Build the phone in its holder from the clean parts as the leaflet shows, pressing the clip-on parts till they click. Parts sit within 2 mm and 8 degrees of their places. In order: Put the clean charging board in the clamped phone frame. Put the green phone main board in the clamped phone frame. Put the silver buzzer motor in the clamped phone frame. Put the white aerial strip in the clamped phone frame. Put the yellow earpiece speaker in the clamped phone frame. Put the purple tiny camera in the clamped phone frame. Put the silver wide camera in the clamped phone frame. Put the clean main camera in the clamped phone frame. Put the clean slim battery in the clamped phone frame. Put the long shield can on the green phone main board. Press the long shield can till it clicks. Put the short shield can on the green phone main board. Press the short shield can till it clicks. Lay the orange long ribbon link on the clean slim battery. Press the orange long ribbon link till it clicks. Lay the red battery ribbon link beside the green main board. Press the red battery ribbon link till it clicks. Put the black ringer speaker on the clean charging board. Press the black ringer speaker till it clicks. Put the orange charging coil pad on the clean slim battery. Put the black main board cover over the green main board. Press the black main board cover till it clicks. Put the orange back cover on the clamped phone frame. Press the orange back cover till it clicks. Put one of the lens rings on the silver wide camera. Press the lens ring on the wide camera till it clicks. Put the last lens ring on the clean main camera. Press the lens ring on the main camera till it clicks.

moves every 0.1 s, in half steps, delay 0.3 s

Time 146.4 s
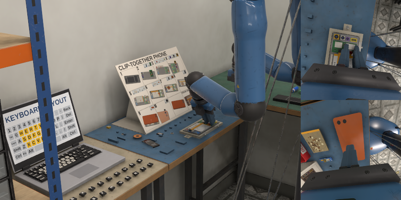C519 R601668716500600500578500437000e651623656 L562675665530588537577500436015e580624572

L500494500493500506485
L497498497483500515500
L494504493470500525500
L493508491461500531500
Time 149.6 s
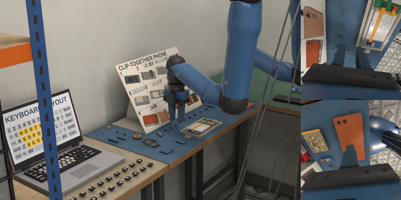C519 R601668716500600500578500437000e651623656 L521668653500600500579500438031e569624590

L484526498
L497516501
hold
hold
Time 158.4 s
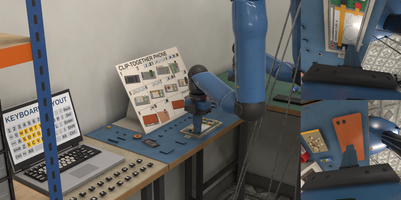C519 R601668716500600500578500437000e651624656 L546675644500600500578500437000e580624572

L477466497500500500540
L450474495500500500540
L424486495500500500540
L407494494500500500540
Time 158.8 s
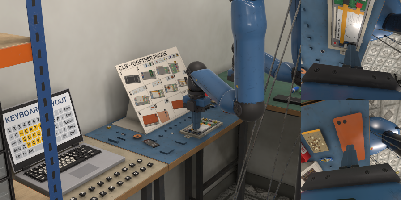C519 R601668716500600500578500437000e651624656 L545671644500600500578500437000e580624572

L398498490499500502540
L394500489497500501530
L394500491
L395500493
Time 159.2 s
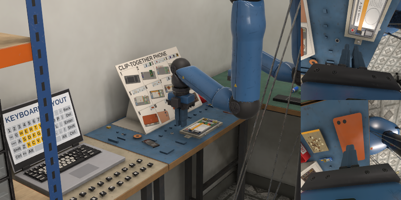C519 R601668716500600500578500437000e651623656 L525668642500600500578500438026e575625582

L396500494
L402500496
L413502501
L439512507501502503500
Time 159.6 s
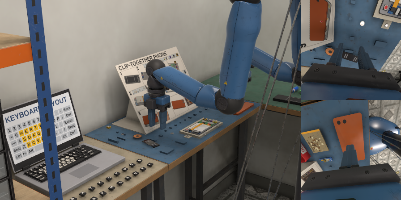C519 R601668716500600500578500437000e651623656 L502668640501600500578499438042e563623592

L465524511
L484526507
L495518502
hold
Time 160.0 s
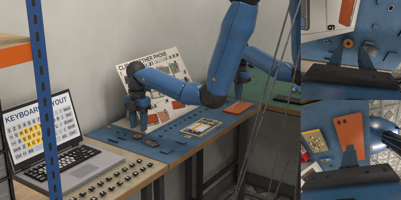C519 R600668716500600500578500437000e651623656 L488670641500600500578500437042e554621596

L502502501
hold
hold
L500504500
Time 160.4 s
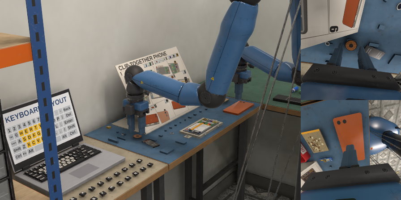C519 R601668716500600500578500437000e651623656 L487674641500600500578500437042e553621597

L501510498
L501514498
L501518498
L500516500
L500510500
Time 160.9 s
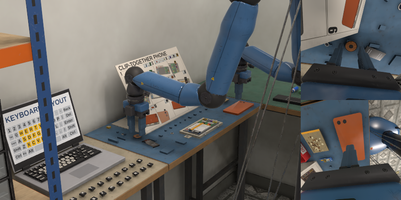C519 R601668716500600500578500437000e651623656 L487676641500600500578500437042e553621597

L500504500
L500502500
hold
hold
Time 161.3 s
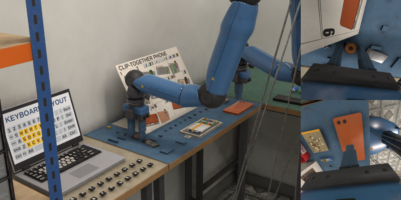C519 R601668716500600500578500437000e651623656 L487678641500600500578500437042e553621597

L500498500500500500489
hold
hold
hold
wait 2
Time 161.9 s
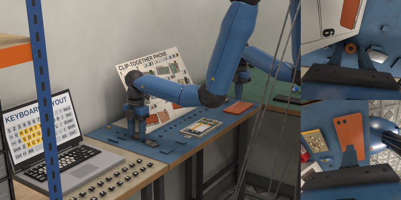C519 R601668716500600500578500437000e651623656 L487678641500600500578500437035e553621597

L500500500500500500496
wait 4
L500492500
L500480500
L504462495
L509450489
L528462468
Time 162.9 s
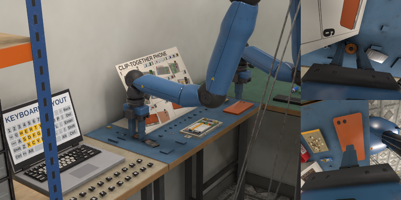C519 R601668716500600500578500437000e651623656 L487677641500600500578500437035e553621597

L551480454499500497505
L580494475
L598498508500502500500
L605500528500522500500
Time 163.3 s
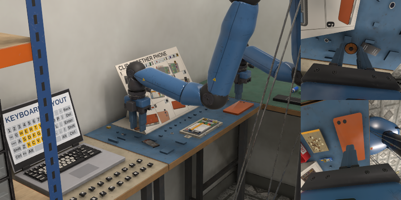C519 R601668716500600500578500437000e651623656 L491669637500600500578500437036e559623592

L603500534500544500500
L599500537500564500500
L597502538501580498500
L596502535501592498500
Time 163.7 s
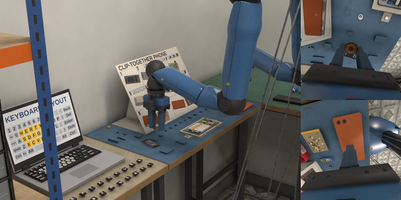C519 R601668716500600500578500437000e651623656 L512668639499600500570500428035e572624585

L594502535501598498500
L588504532499596497500
L578508530499592497500
L561518525501584498500
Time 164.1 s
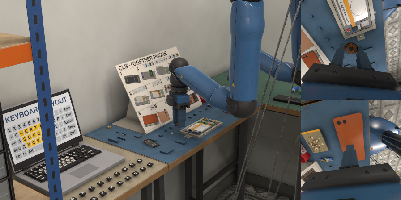C519 R601668716500600500578500437000e651623656 L533668646499600500515500401035e576624580

L544526518501572498500
L524524510501548498500
L507518503500524500500
L500514500500510500500
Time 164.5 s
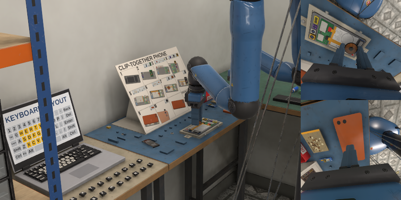C519 R601668716500600500578500437000e651623656 L549671652500600500451500413035e576624578

L500508500
L500504500
L500504500
hold
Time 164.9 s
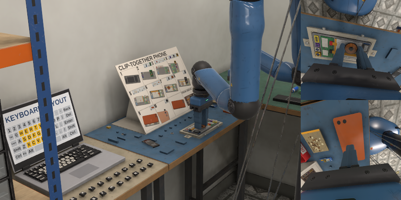C519 R601668716500600500578500437000e651623656 L551675653500600500437500423035e576624578

hold
hold
L500500500
L499502502
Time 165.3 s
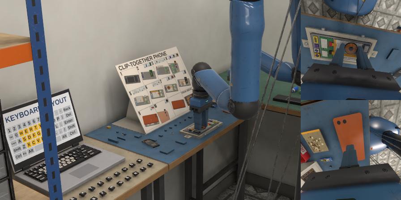C519 R601668716500600500578500437000e651623656 L551676653500600500437500422035e576624578

hold
L498502499
L500502500
L500502500
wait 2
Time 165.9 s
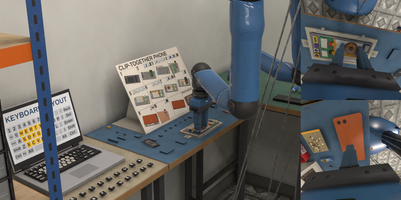C519 R601668716500600500578500437000e651623656 L551676653500600500437500422035e576624578

L500502500500498500510
L500502500500498500504
L501502498500500500500
hold
hold
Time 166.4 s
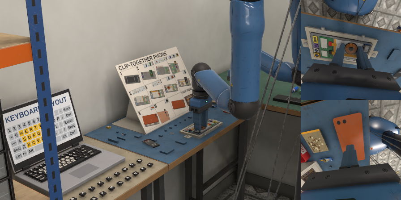C519 R601668716500600500578500437000e651623656 L551676653500600500438500422035e576624578

hold
L500494500
L500480500500498500500
L484468491500486500538
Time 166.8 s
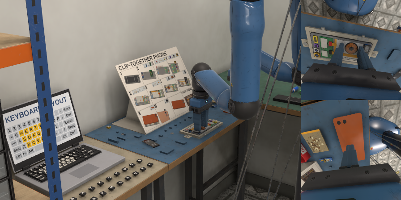C519 R601668716500600500578500437000e651623656 L551676653500600500437500422038e576624578

L457462478500468500500
L430470465500450500500
L409486454500438500500
L398496447500430500500
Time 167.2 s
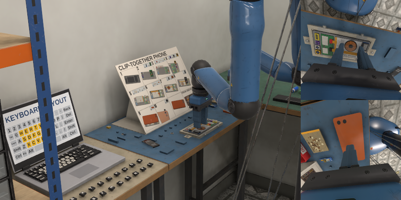C519 R601668716500600500578500437000e651623656 L548671652500600500444500417039e576624578

L395500446497424501500
L395500446497422501500
L395500446499424502500
L400506448499430502500
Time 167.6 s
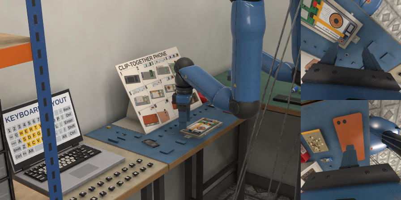C519 R601668716500600500578500437000e651623656 L531668643501600501481501402073e577624579

L411518454499436502500
L433526468499450502500
L467532484499468502500
L491526496497482501500
